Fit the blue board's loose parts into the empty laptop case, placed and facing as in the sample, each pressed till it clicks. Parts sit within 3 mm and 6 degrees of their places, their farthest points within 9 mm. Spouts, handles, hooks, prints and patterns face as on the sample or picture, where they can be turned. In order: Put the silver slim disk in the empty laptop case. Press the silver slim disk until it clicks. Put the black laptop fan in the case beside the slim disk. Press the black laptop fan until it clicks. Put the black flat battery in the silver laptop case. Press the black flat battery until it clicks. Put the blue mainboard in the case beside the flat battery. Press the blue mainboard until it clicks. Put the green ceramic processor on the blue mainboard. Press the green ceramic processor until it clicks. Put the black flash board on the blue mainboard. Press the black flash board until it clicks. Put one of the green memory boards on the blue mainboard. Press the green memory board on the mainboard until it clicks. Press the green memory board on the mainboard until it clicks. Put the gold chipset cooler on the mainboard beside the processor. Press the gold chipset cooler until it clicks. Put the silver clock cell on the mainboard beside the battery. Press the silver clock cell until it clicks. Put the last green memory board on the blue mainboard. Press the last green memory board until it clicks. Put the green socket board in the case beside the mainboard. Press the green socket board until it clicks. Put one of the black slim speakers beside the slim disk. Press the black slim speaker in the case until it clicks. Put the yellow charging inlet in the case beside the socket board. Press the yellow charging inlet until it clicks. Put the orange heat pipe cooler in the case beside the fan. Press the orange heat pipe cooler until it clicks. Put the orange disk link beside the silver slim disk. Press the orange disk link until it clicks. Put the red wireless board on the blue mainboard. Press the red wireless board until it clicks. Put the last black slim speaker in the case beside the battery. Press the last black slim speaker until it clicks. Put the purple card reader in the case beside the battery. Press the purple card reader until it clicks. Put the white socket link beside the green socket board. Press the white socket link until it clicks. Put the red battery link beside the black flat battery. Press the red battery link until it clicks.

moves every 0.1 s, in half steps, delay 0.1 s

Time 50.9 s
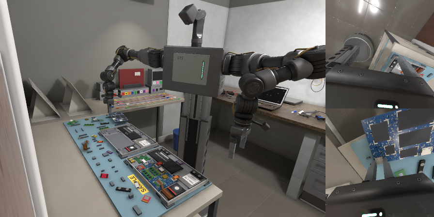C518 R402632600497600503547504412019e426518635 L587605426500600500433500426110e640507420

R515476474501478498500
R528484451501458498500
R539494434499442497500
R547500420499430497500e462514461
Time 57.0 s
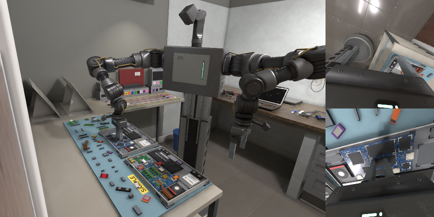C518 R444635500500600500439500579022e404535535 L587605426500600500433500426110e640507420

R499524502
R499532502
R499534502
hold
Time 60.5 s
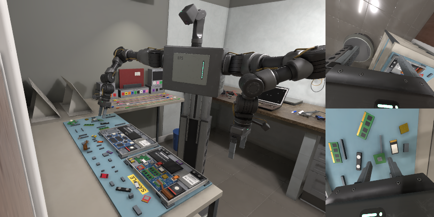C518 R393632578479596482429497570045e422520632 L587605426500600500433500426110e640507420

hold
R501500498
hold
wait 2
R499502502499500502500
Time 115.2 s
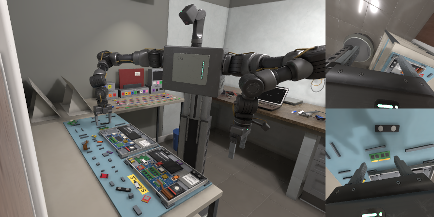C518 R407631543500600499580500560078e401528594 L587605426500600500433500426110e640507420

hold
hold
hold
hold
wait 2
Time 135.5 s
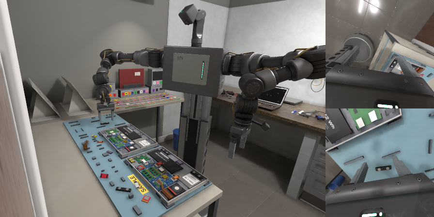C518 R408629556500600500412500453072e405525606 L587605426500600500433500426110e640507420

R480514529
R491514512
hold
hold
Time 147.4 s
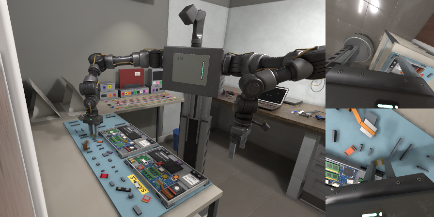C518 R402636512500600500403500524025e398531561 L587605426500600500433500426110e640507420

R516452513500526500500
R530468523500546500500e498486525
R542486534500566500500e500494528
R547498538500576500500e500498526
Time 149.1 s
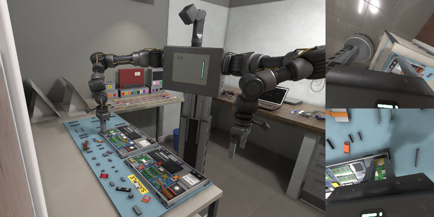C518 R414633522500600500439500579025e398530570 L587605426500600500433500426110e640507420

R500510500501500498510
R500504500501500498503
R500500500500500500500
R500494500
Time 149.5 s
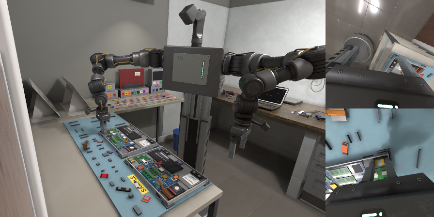C518 R414635522501600500439500579028e398531569 L587605426500600500433500426110e640507420

R500488500
R501488498
hold
hold
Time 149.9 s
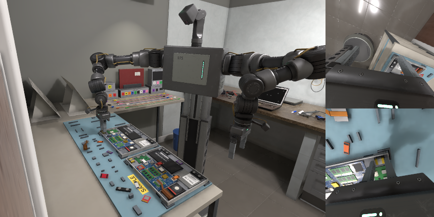C518 R414633522500600500439500579028e398530570 L587605426500600500433500426110e640507420

R500500500
hold
R500500500500500500481
hold
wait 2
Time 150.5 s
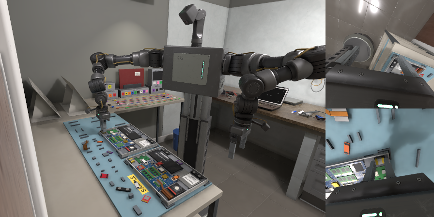C518 R414633521500600500439500579018e398530569 L587605426500600500433500426110e640507420

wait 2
R499500502
R499502502
R497508501
R498516499
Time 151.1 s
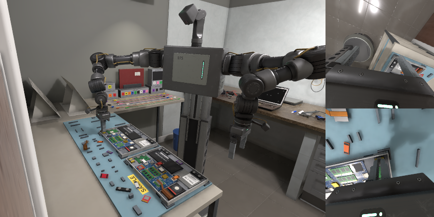C518 R414633522500600500439500579007e398530570 L587605426500600500433500426110e640507420

R500522500
R500532500
R499536502500500500500
R499536502
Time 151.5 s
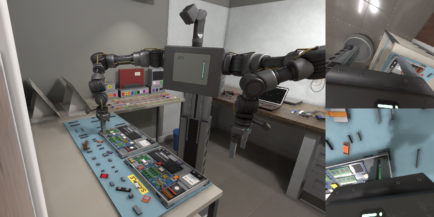C518 R414634522499600500439500580007e398531569 L588605426499600500433500426110e640507419

hold
hold
R500520500
R500508500
R500498500
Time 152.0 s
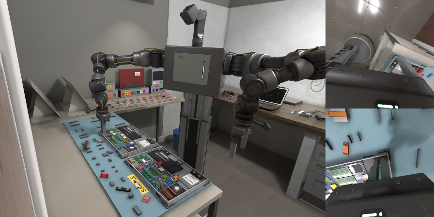C518 R413634522499600500439500580007e398531569 L588606426499600500433500426110e640507419

R501488498500498500511
R497474490500492500500
R494466476498480499500
R484474448496452499500
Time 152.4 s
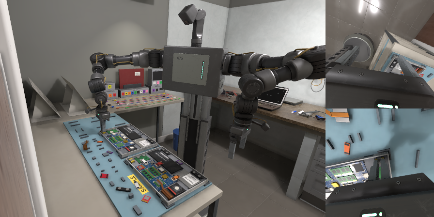C518 R413632521500600500438500578010e398530570 L587605426500600500433500426110e640507420

R474490419494426498500e500490440
R468500392494404500500e504490415
R465502383492394499500e509492402
R466500381491392501500
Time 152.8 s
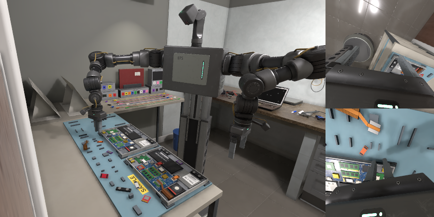C518 R409629507502600497410503543018e398528559 L587605426500600500433500426110e640507420

R466498385490394503500
R472500405490412503500
R479502429492434503500
R488506461495462502500
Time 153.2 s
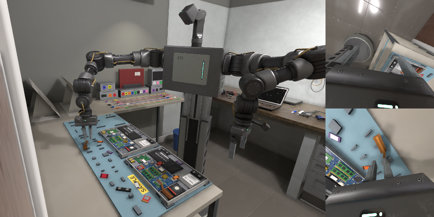C518 R402629484504600494403503474018e401527540 L587605426500600500433500426110e640507420

R493508484
hold
R500502500
hold
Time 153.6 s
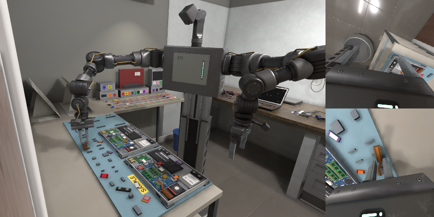C518 R400630479505600492409501459018e403527536 L587605426500600500433500426110e640507420

hold
R500504500501498498500
R502508501501498496500
R502518501501500496500
R503526499501500496500
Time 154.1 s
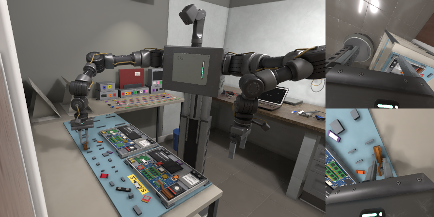C518 R401631479506600493409502458018e403528535 L587605426500600500433500426110e640507420

R501526498
R500518500
R500508500
hold
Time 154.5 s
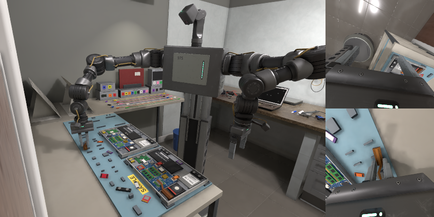C518 R401636479508600494409504458018e404531533 L587605426500600500433500426110e640507420

R500500500500500500482
hold
hold
hold
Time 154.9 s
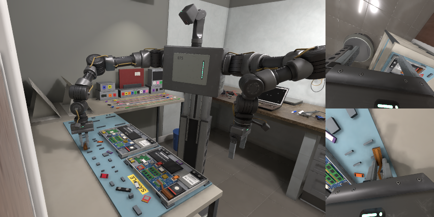C518 R401636479508599493409504458008e404531533 L587605426500600500433500426110e640507420

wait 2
R500494500
R502484501
R504466500
R512456498
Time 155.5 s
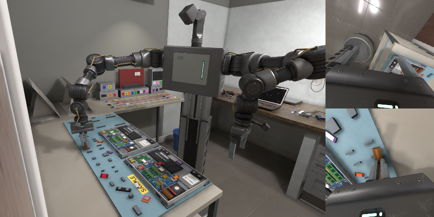C518 R401634479508599494409504458007e404530534 L587605426500600500433500426110e640507420

R536460497501496503500
R564474491503492503500
R598488487505488504500e512484470
R621496482505484504500
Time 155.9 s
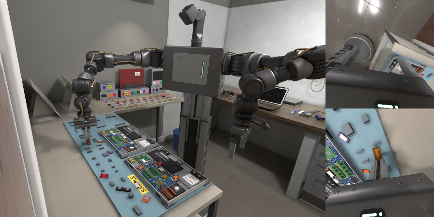C518 R407627478506600494410503456007e404526534 L587605426500600500433500426110e640507420

R636498483504484506500
R638500484504484506500
R631500486504484506500
R622502486505484504500
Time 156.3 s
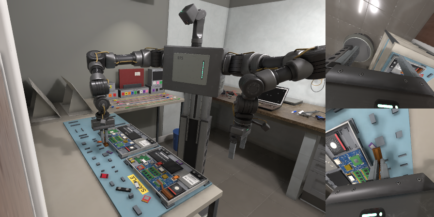C518 R433627474502600497415501447007e408526523 L587605426500600500433500426110e640507420

R595510489503488503500
R564518491502492501500
R532520496
R511516500
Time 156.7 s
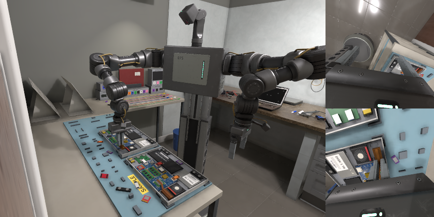C518 R453629472500600500420500439007e417528511 L588606426500600500433500426110e640507419

R500508500500500500500
hold
R500500500
hold
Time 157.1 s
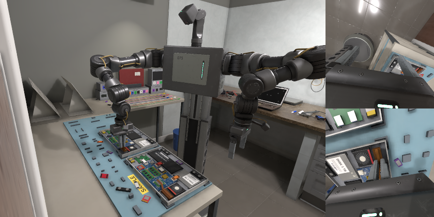C518 R454631472500600500421500439007e418530509 L587605426500600500433500426110e640507420

hold
R499502502499500502500
R500506500
R500512500501498503500
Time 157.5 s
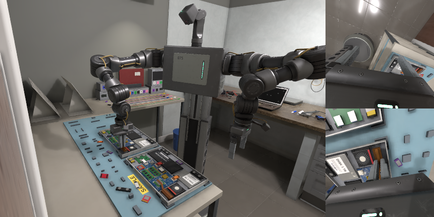C518 R454631472500600500421500439007e418530509 L587605426500600500433500426110e640507420

R500516500
R500514500499500502500
R500508500499500502510
R499504502500500500504
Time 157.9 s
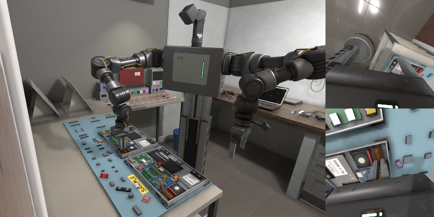C518 R454634472498600500421499439007e419532508 L587606426500600500433500426110e640507420

hold
R500496500
R500492500
hold
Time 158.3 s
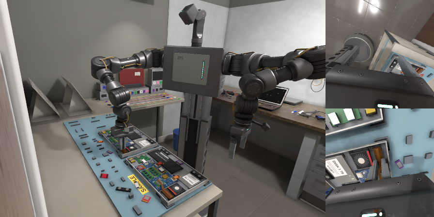C518 R454634472498600500421499439011e419532508 L587605426500600500433500426110e640507419

R500496500
hold
R500498500
hold
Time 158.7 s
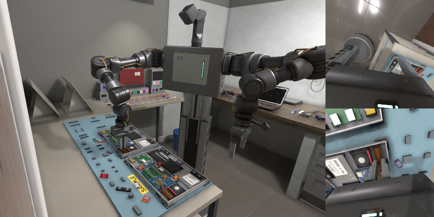C518 R454633472498600500421499439011e419532508 L587605426500600500433500426110e640507420

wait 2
R498500506500500500489
R496500511
R492500514499502497500
R493500512
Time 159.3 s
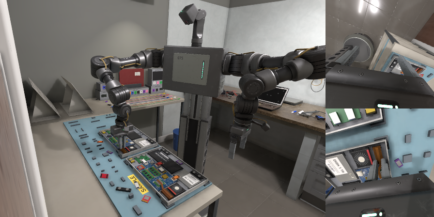C518 R453633473498600500421499439011e418531509 L587605426500600500433500426110e640507420

R496500509
R499500504
R500502500
R501504498
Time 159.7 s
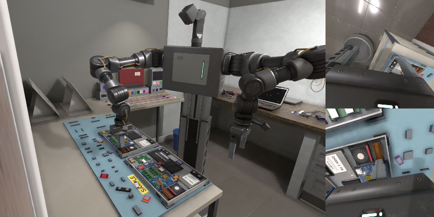C518 R452633475499600500421499439000e416532512 L587605426500600500433500426110e640507420

R502512501
R499520502
R499528502e507514494
R499534502
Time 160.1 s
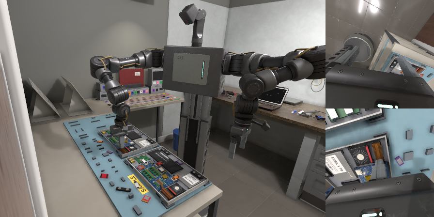C518 R452634474499600499421499439000e417532511 L588605426500600500433500426110e640507419

R499536502
R499536502503500499500
hold
hold
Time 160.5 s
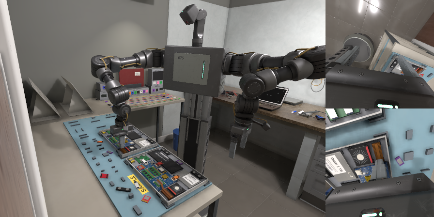C518 R453634474498600499421498439000e417532511 L588605427499600500433499426110e640507419

hold
R499522502
R499508502
R499498502
R497490501501502498524
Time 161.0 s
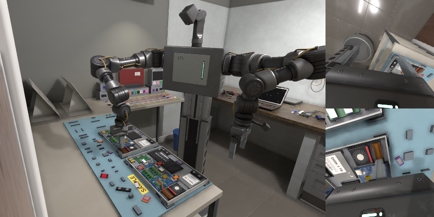C518 R453634474499600500421499439000e417532511 L588606426500600500433500426110e640507420

R491478505500512500500
R486470509500526500500
R470478520500552500500
R452492528500578500500
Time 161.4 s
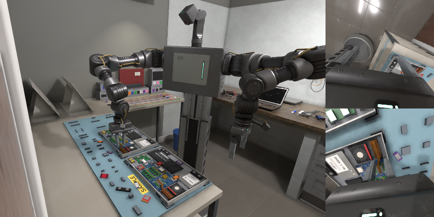C518 R450629476499600500414499450024e415529513 L588605426500600500433500426110e640507420

R440500536498596499500
R435500539498606499500e463500565
R433500542500610500500
R436500541500610500500
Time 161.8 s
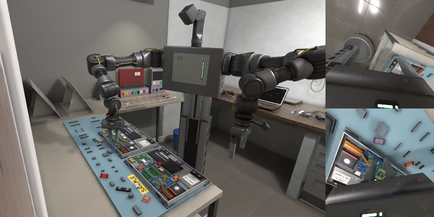C518 R438629483500600500401500514024e408530524 L587605426500600500433500426110e640507420

R434500540500610500500
R434500540500610500500
R435500539500608500500
R439502538500604500500
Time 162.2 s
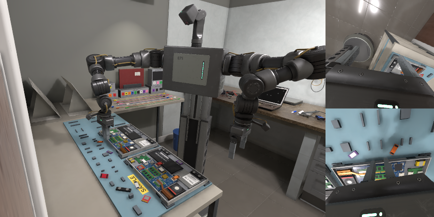C518 R425629491500600500438500579024e403531538 L587605426500600500433500426110e640507420

R451506532500584500500e490504541
R465510523500560500500e495502524
R480514511500532500500
R492516503500514500500
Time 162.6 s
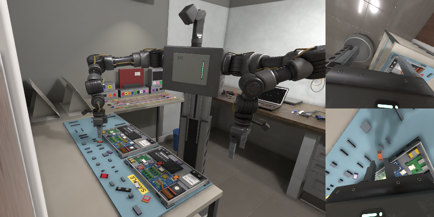C518 R416630497500600500487500599024e400532547 L587605426500600500433500426110e640507420

hold
hold
hold
R502506501
R503512499
